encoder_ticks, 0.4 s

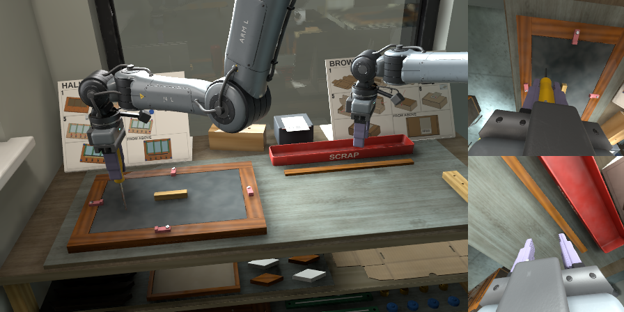R joints -17 6 -14 104 -17 -86 -7, 304 -158 133, 0 0 -100, 64 -77 0, 51. L joints 8 6 29 82 31 -93 4, 399 503 174, -1 0 -100, 91 -42 0, 27. Torso joints 786. Base. Camera -547 589 671, 82 -34 -47, -41 -91 -6
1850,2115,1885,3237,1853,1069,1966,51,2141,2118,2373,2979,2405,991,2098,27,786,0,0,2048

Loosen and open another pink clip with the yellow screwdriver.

1851,2114,1885,3236,1853,1069,1966,51,2327,2201,2406,2700,2285,1084,2029,0,786,0,0,2048
